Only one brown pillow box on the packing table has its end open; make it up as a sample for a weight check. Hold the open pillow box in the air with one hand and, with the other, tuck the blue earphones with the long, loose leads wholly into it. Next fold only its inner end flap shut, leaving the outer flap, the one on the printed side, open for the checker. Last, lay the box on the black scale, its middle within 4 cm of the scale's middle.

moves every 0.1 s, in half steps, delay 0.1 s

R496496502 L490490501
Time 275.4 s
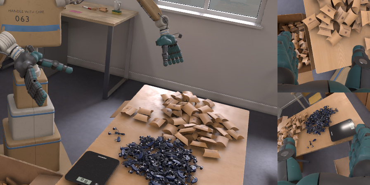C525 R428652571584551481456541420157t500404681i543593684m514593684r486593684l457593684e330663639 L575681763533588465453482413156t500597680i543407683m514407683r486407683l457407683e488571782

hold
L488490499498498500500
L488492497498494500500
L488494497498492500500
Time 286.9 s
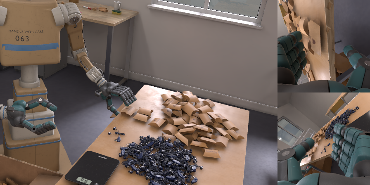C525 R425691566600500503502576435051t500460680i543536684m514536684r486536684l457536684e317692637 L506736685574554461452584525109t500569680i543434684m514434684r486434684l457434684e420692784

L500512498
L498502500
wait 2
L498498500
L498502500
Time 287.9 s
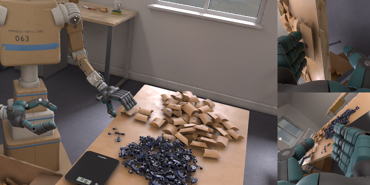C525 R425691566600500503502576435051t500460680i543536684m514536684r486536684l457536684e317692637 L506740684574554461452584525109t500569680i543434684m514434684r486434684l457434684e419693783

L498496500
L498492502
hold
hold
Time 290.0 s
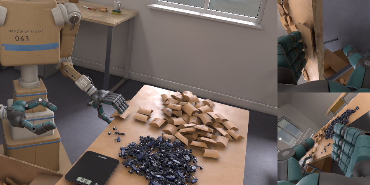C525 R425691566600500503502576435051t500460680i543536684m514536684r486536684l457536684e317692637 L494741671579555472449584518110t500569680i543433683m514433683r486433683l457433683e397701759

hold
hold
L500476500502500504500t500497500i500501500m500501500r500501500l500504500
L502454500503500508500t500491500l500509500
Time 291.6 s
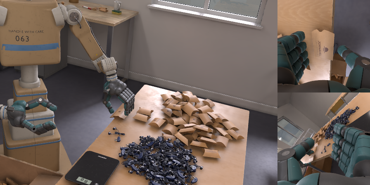C525 R425691566600500503502576435051t500460680i543536684m514536684r486536684l457536684e317692637 L500726663529595489411531533084t500553680i543443684m514443684r486443684l457443684e462691748

L513480487513500533500t500502500
L513482489511498531500t500499500
L507488493506498520500t500506500i500504500m500504500r500504500l500504500
Li500503500m500503500r500503500l500503500
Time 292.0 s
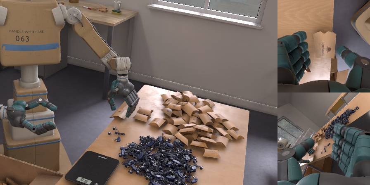C525 R425691566600500503502576435051t500460680i543536684m514536684r486536684l457536684e317692637 L503724660505600499406506534078t500550680i543446684m514446684r486446684l457446684e476681739

Lt500504500
hold
hold
L498510500
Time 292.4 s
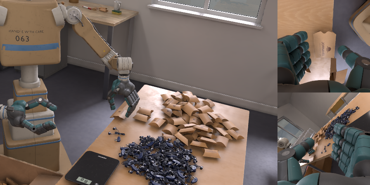C525 R425691566600500503502576435051t500460680i543536684m514536684r486536684l457536684e317692637 L503723660505600499406505534079t500553680i543448684m514448684r486448684l457448684e477680738

L496522502
L494524503498500498500
L496520502
L496516500
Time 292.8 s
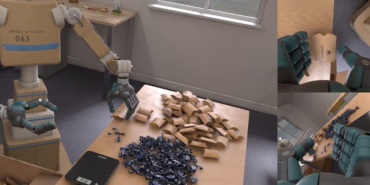C525 R425691566600500503502576435051t500460680i543536684m514536684r486536684l457536684e317692637 L502729660505600498406506534079t500554680i543448684m514448684r486448684l457448684e475683739

L498512500
L498506502
L498500502
hold
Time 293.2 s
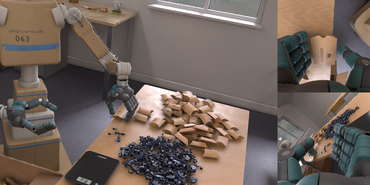C525 R425691566600500503502576435051t500460680i543536684m514536684r486536684l457536684e317692637 L502731661505600498406505534079t500554680i543449684m514449684r486449684l457449684e473684739

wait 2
Lt500497500i500503500m500503500r500503500l500503500
Lt500495500i500505500m500505500r500505500l500505500
Li500505500m500505500r500505500l500505500
Lt500495500i500505500m500505500r500505500l500505500
Lt500495500i500505500m500505500r500505500l500505500
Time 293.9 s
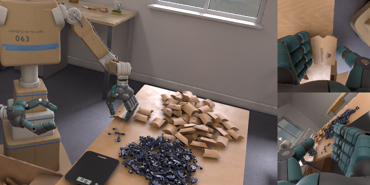C525 R425691566600500503502576435051t500460680i543536684m514536684r486536684l457536684e317692637 L502731660505600498406506534071t500550680i543453684m514453684r486453684l457453684e473684739

Lt500495500i500505500m500505500r500505500l500505500
Lt500495500i500505500m500505500r500505500l500505500
Lt500501500i500505500m500501500r500505500l500505500
Li500505500m500499500r500500499l500501500
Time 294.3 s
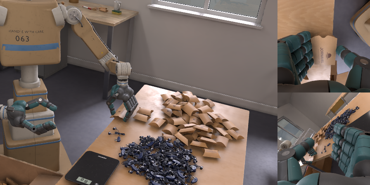C525 R425691566600500503502576435051t500460680i543536684m514536684r486536684l457536684e317692637 L502731660505600498406506534064t500548680i543458684m514458684r486458684l457458684e473684739

Li500505500r500499500
Li500505500
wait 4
Li500501500
Lt500497500i500502500m500502500r500502500l500502500
Lt500496500
hold
hold
L496468498492490505500m500502499r500502499l500502499
L493440491483480508500i500502499
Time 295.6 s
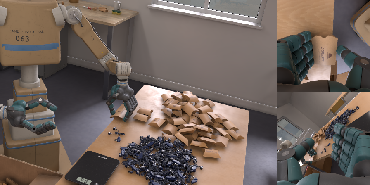C525 R425691566600500503502576435051t500460680i543536684m514536684r486536684l457536684e317692637 L502731660505600497406505533064t500549680i543458684m514458684r486458684l457458684e473684739

L488430475479478508500
L478434458481480510500
L470436439483480510500
L465440423483482508500
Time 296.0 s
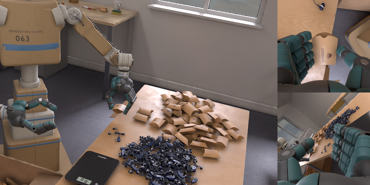C525 R425691566600500503502576435051t500460680i543536684m514536684r486536684l457536684e317692637 L499717653500599483401503517064t500549680i543459683m514459683r486459683l457459683e480677742

R498498500 L460442413485482507500
L457442410485482507500
L455442406485484507500
L453444406485484507500
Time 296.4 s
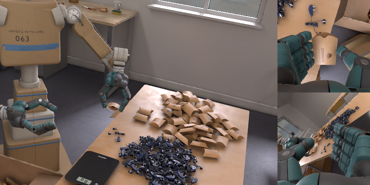C525 R425691566600500503502576435051t500460680i543536684m514536684r486536684l457536684e317692637 L489703631497595470400497501064t500549680i543459683m514459683r486459683l457459683e478678722

R498496502 L453444404483484508500
L455444404482484506500
L455446406484484505500
L453450406485482507500
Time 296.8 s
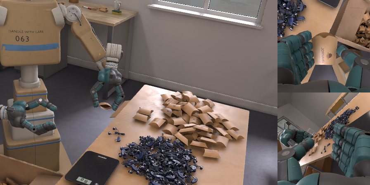C525 R426691566600500502502576435051t500460680i543536684m514536684r486536684l457536684e317692637 L481693612496592460401492491064t500549680i543459683m514459683r486459683l457459683e473679707

L449458408483482508500
R498498502 L448468413482484506500
L448478417482484506500
L446486419482482506500
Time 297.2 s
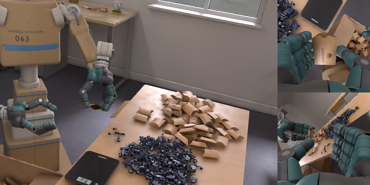C525 R426692566600500502502576435051t500460680i543536684m514536684r486536684l457536684e317692637 L470686591497587450403485480064t500549680i543459683m514459683r486459683l457459683e462678690

L444494421482482506500
L444498421482484506500
L444500421485484507500
L449498426484484505500
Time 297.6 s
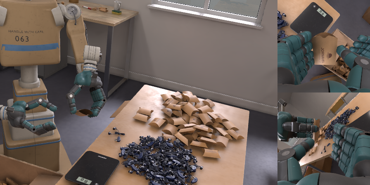C525 R425691566600500503502576435051t500460680i543536684m514536684r486536684l457536684e317692637 L458685573499580440408477470064t500549680i543459683m514459683r486459683l457459683e447679680

L468498457488490503500
hold
hold
hold
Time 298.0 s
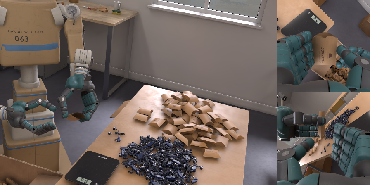C525 R425691566600500503502576435051t500460680i543536684m514536684r486536684l457536684e317692637 L453685564501577436410473465064t500549680i543459683m514459683r486459683l457459683e438679675

hold
hold
R500498504 L500498502
R502498504 L502498504
hold
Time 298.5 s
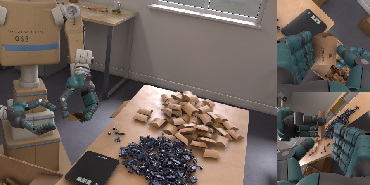C525 R425692566600500503502576435051t500460680i543536684m514536684r486536684l457536684e317692637 L453685565501576436410473466064t500549680i543459683m514459683r486459683l457459683e439679675

hold
hold
R526492504t500503500i500497500m500497500r500497500l500497500
R551488505t500505500i500495500m500495500r500495500l500495500
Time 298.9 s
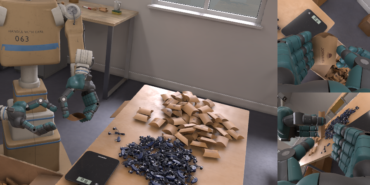C525 R426692566600500503502576435051t500460680i543536684m514536684r486536684l457536684e317692637 L453685565501576436410473466064t500549680i543459683m514459683r486459683l457459683e439679676

R561486506
R557490507t500505499i500498499m500498499r500498499l500498499
R553490505500502502500t500502500i500499500m500499500r500499500l500499500
R547492506t500504499i500498500m500498500r500498500l500498500 L498496502
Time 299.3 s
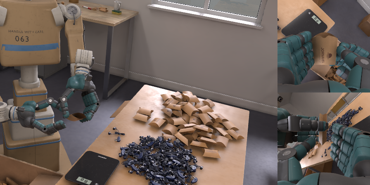C525 R438690567600500503502576435042t500464680i543532684m514532684r486532684l457532684e326689636 L453685565501577436410473466064t500549680i543459683m514459683r486459683l457459683e439679676

R539492504t500509498i500496499m500496499r500496499l500496499
R530494503t500500501i500500501m500500501r500500501l500500501
R516496502i500501500m500501500r500501500l500501500
Rt500497501
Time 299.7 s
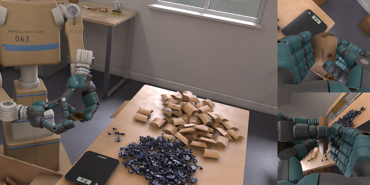C525 R447689567600500502501576436035t500469679i543529683m514529683r486529683l457529683e333687635 L453685565501576436410473466064t500549680i543459683m514459683r486459683l457459683e439679676

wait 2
Rt500499500
hold
Rt500505500i500495500m500495500r500495500l500495500
hold
Rt500505500
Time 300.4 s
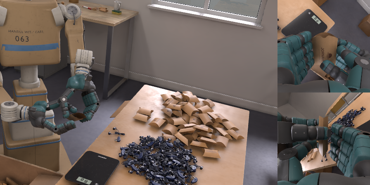C525 R448690567600500502501576436036t500467680i543529683m514529683r486529683l457529683e333686635 L453685565501576436410473466064t500549680i543459683m514459683r486459683l457459683e439679676

Rt500505500i500495500m500495500r500495500l500495500
Rt500505500i500495500m500495500r500495500l500495500
Rt500505500
Rt500501500i500495500m500495500r500495500l500495500
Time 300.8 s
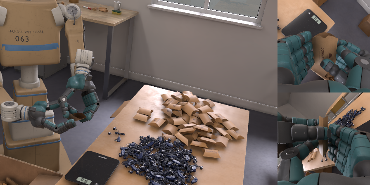C525 R448690567600500502501576436025t500473681i543523683m514523683r486523683l457523683e333686635 L454685565501576436410473466064t500549680i543459683m514459683r486459683l457459683e439679676

Rt500499500i500495500m500500501r500501500l500495500
Ri500495500m500501500l500495500
Ri500495500l500495500
Ri500494500l500494500
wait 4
Rt500502499i500499499m500499499r500499499l500499499
Rt500505498i500498499m500498499r500498499l500498499
Rt500508498i500496499m500496499r500496499l500496499
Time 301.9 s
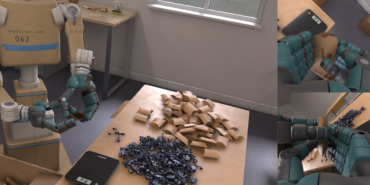C525 R448690567600500502501576436024t500471680i543521684m514521684r486521684l457521684e333686635 L453685565501577436410473466064t500549680i543459683m514459683r486459683l457459683e439679676

Rt500508498
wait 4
R498494504
hold
R498494504
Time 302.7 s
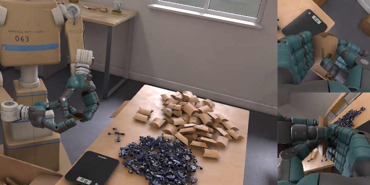C525 R448689567600501502501576436023t500473680i543520684m514520684r486520684l457520684e333687635 L453685565501577436410473466064t500549680i543459683m514459683r486459683l457459683e439679675

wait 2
Lt500498500i500501500m500501500r500501500l500501500
Lt500501500i500501500m500501500r500501500l500501500
Li500499500m500499500r500499500l500499500
Lt500502500i500498500m500498500r500498500l500498500
Lt500502500i500497500m500497500r500497500l500497500
Lt500503500i500496500m500496500r500496500l500496500
Lt500506500i500492500m500492500r500492500l500492500
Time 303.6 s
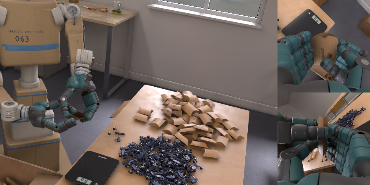C525 R448689567600500502501576436022t500473680i543520684m514520684r486520684l457520684e333687635 L453685565501577436410473466067t500551680i543457683m514457683r486457683l457457683e439679675

Lt500504500
Lt500502500i500494500m500494500r500494500l500494500
hold
hold
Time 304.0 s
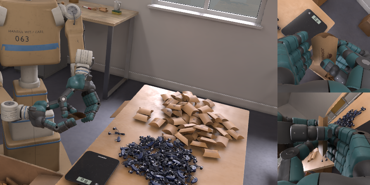C525 R448689567600500502501576436022t500473680i543520684m514520684r486520684l457520684e333687635 L453685565501576436410473466079t500554680i543449683m514449683r486449683l457449683e439679676

hold
L498494502
L498492504
L497482514
L499466530
L498452540
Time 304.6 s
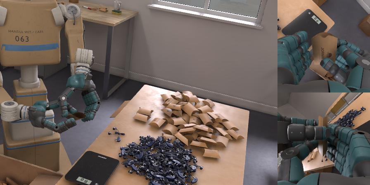C525 R448689567600500502501576436022t500473680i543520684m514520684r486520684l457520684e333687635 L453684566501576436410473466079t500554680i543449683m514449683r486449683l457449683e439679676

L498446544
L497456536
L498478518502500500500
hold
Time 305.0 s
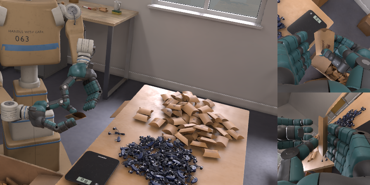C525 R448689567600500502501576436022t500473680i543520684m514520684r486520684l457520684e333686635 L453673574502576435410473466079t500554680i543449683m514449683r486449683l457449683e442679677

hold
hold
hold
hold
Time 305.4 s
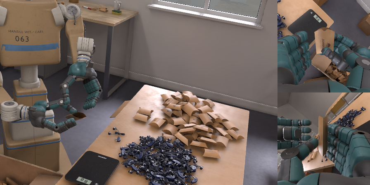C525 R448689567600500502501576436022t500473680i543520684m514520684r486520684l457520684e333686635 L453674574502577436410473465079t500554680i543449683m514449683r486449683l457449683e442679676

L496494502
hold
L496494502
hold
hold
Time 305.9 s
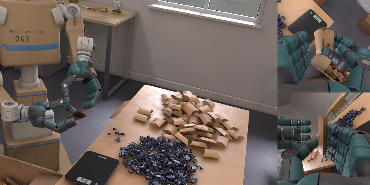C525 R448689567600500502501576436022t500473680i543520684m514520684r486520684l457520684e333687635 L453673574502577436410473465079t500554680i543449683m514449683r486449683l457449683e442679676

L525492526500498500500t500497500i500503500m500503500r500503500l500503500
L551492547502496502500t500492500i500508500m500508500r500508500l500508500
L568508542511486509500t500488500i500512500m500512500r500512500l500512500
L576528523521476514500t500488500i500512500m500512500r500512500l500512500
